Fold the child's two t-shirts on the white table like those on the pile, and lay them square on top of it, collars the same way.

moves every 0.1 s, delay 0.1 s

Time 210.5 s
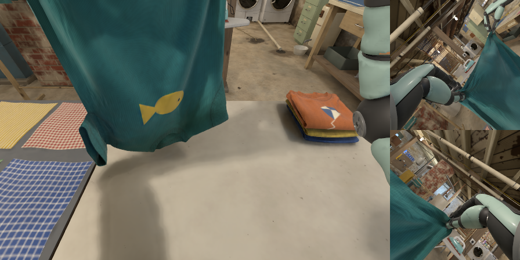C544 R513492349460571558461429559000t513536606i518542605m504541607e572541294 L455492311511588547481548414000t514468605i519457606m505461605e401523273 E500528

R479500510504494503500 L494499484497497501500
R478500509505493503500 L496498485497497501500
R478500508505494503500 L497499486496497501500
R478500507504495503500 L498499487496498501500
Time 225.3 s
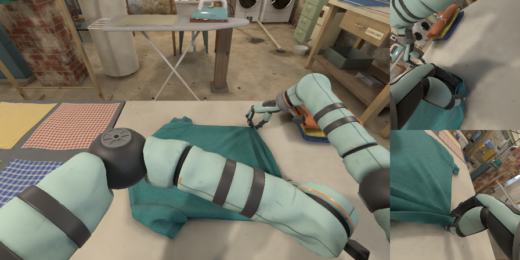C544 R556609365493600503410493543017t513525605i518555605m504556606e591576284 L557609292500600500463500407019t513476604i518444605m504446605e475556287 E500528

R501498499i500502500m500501500 L500499498t500501500i500500501m500498500
R501497499500499498500 L501499498
hold
Ri500499500
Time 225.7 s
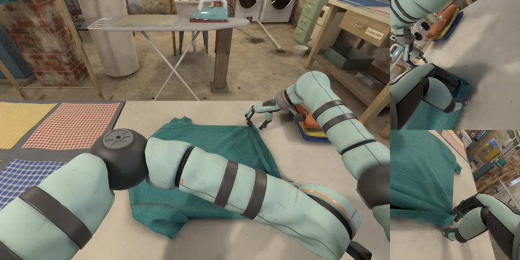C544 R557609365496600502409496541025t512521605i518559605m503558605e590575285 L557609291500600500463500407024t513479604i518442606m504442605e476556287 E500528

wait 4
R498498499 L498498499
hold
hold
L499498500
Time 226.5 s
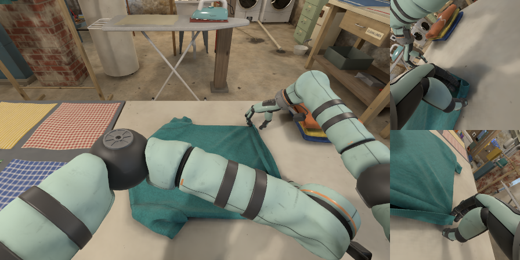C544 R557609365496600502409496542025t512521605i518558605m503558605e590574285 L557609291500600500463500407024t513479604i518442606m504442605e476556287 E500528

R499498498
L499498499
L499498498
R503498499 L502498496500504500500
R508498500 L505498494500508500500
